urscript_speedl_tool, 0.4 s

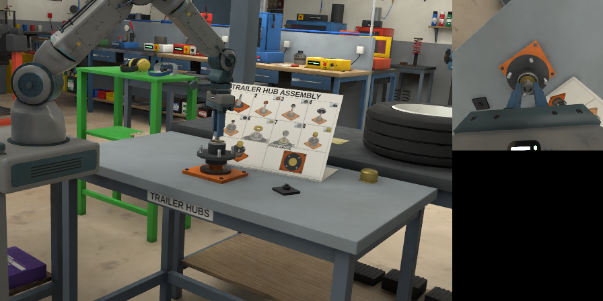R -6 328 1693, 0 100 0, -41 0 91, 23. Base. Camera 1290, 1 22 97, 100 -6 0

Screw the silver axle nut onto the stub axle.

speedl(in_tool([0.000, 0.002, 0.021, 0.00, 0.00, 0.00]), a=5)
rq_move(255)
set_base([0.000, 0.000, 0.000])
